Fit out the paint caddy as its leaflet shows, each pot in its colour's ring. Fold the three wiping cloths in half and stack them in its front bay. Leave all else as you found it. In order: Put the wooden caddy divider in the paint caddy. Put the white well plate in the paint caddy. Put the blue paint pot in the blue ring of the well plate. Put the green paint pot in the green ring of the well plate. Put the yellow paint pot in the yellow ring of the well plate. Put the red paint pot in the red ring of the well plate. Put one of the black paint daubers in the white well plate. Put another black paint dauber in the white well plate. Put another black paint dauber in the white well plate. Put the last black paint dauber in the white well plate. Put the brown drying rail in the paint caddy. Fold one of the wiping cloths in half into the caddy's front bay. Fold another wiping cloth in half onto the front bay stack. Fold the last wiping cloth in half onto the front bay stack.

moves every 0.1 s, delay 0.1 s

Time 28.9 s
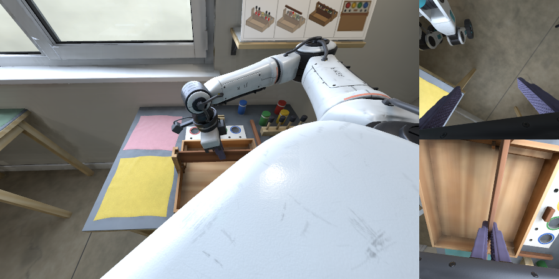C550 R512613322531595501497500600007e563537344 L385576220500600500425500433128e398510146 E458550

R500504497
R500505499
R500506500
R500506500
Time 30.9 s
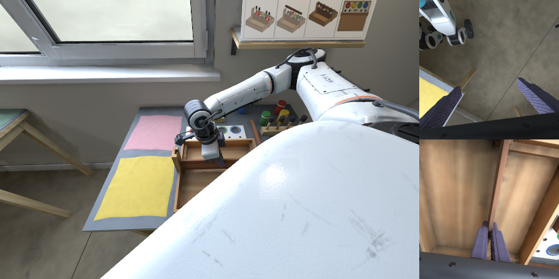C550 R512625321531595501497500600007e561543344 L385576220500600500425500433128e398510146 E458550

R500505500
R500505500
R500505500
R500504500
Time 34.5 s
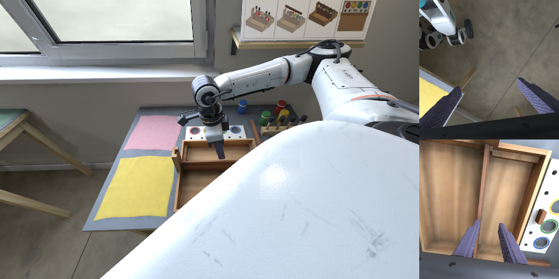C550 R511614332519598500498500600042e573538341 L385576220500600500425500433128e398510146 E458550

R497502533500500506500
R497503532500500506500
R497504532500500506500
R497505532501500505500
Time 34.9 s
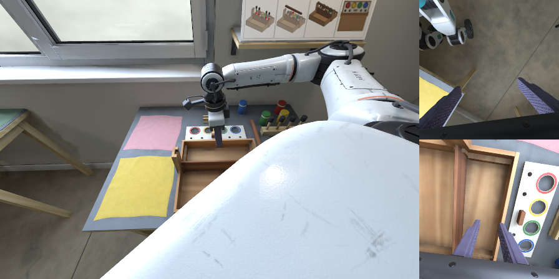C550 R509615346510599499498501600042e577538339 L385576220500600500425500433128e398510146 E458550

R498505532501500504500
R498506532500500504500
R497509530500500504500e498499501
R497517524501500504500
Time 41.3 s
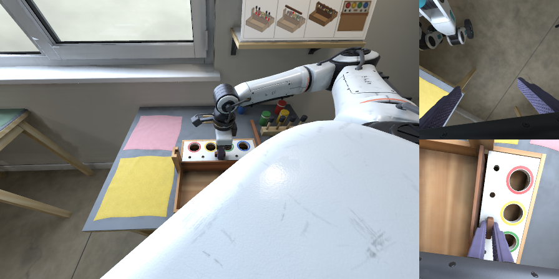C550 R511623330500600500498500600013e584540336 L385576220500600500425500433128e398510146 E458550

R500505500
R500505500
R500505500
R500505500
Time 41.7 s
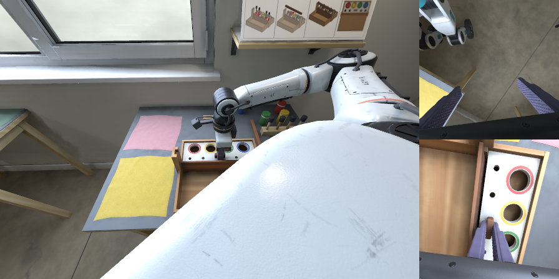C550 R511626330500600500498500600013e583541336 L385576220500600500425500433128e398510146 E458550

R500504500
R500503500
R500499500
hold
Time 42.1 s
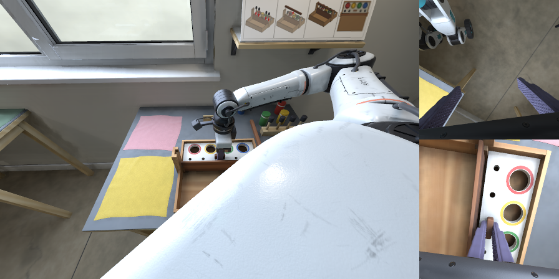C550 R511626330500600500498500600013e583541336 L385576220500600500425500433128e398510146 E458550

hold
hold
hold
R500500500
R500500500500500500515
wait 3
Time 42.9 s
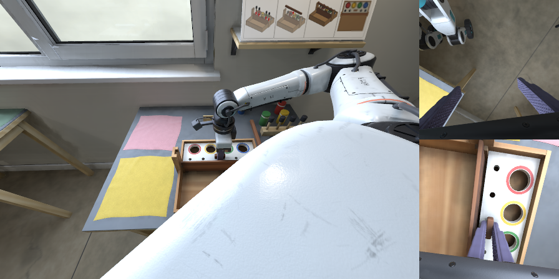C550 R511626330500600500498500600028e583541336 L385576220500600500425500433128e398510146 E458550

hold
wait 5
R500497500
R500490500
R500483500
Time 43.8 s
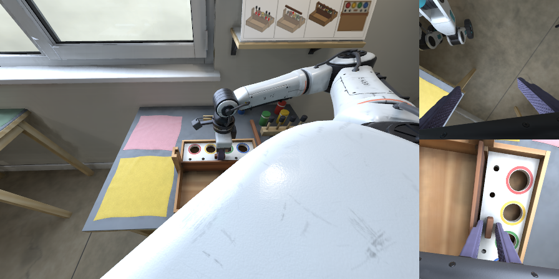C550 R511624330500600500498500600028e584541336 L385576220500600500425500433128e398510146 E458550

R500477500
R500476500
R500482500
R500490500
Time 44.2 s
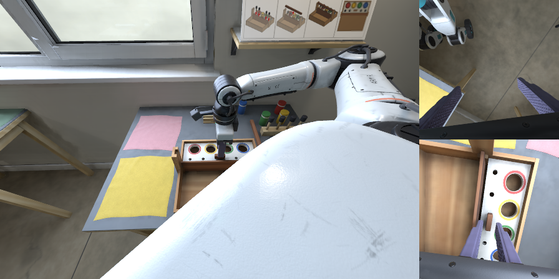C550 R511615331500600500498500600028e585538336 L385576220500600500425500433128e398510146 E458550

R500496500
hold
hold
R504500506500496499540
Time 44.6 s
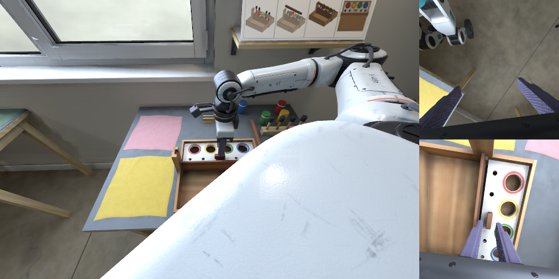C550 R511614331500600500498500600028e585538336 L385576220500600500425500433128e398510146 E458550

R507500513501491497540
R510499519502488495540
R512499523503486494540
R513499524503485494540
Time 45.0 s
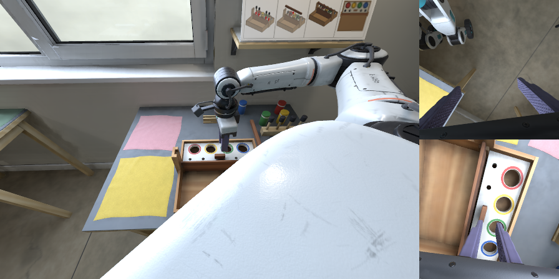C550 R515613338507600503480498598052e585538336 L385576220500600500425500433128e398510146 E458550

R513498524503485494500
R513498525503484495500
R513499525503484494500
R513499525503485494500
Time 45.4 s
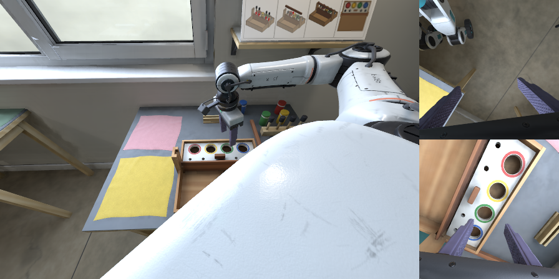C550 R521613349514599509457497590070e586538335 L385576220500600500425500433128e398510146 E458550

R512499525503485494500
R513500526503485495500
R513501526503484495500
R513502527503484495500
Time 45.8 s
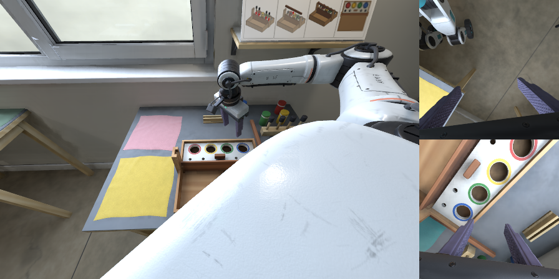C550 R527613361519597517436498577070e587538334 L385576220500600500425500433128e398510146 E458550

R513503528504484496500
R514505529504484496500
R515506530504484496500
R515508531504484497500
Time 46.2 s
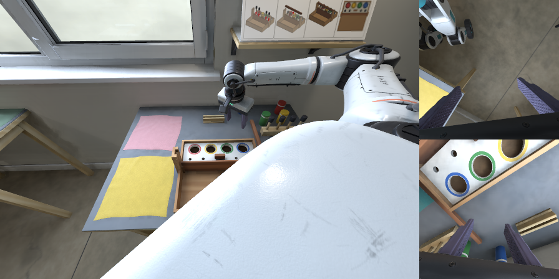C550 R533615374519594527419500559070e590538332 L385576220500600500425500433128e398510146 E458550

R515510533503484498500
R515511533503484499500
R515511533504484499500
R515511535504484499500
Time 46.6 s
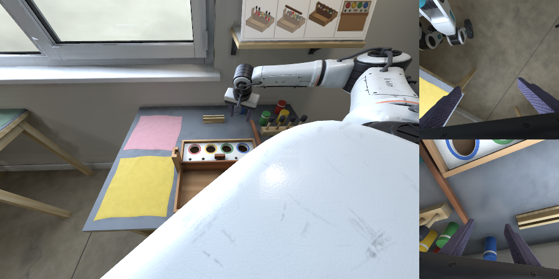C550 R540620388514592536407499537070e594539330 L385576220500600500425500433128e398510146 E458550

R515512537503485499500
R513511539503488499500
R511509541502491499500e491499507
R509507542e484499512
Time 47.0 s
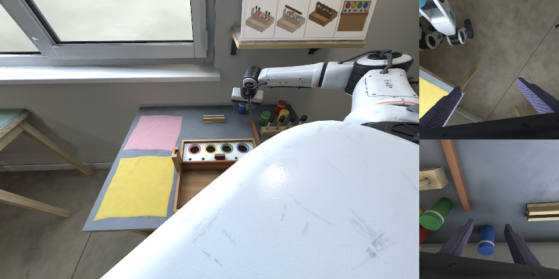C550 R546625406508591540402501519070e593540330 L385576220500600500425500433128e398510146 E458550

R507506541501499500500
R505504532
R503502521
R500500510
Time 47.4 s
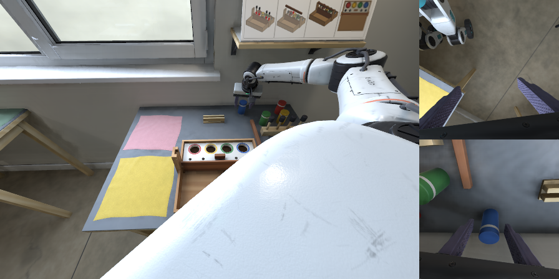C550 R549627420508591541402501518070e586540335 L385576220500600500425500433128e398510146 E458550

R499500503
hold
hold
R500500500500500500494
R500500500
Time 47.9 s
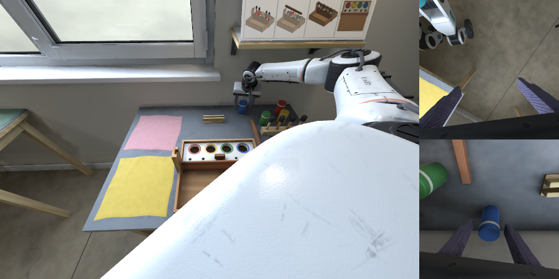C550 R549627421508591541402500518070e585540335 L385576220500600500425500433128e398510146 E458550

hold
R499500500500500500494
hold
R500500500500500500494
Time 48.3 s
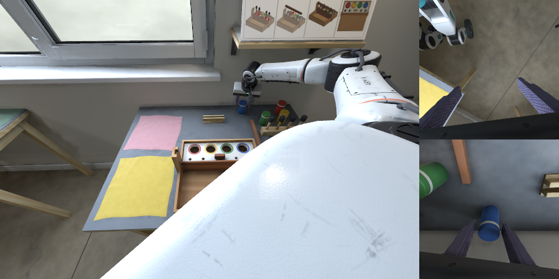C550 R549627421508591541402500518058e585540336 L385576220500600500425500433128e398510146 E458550

hold
R500500500500500500494
hold
R500500500500500500494
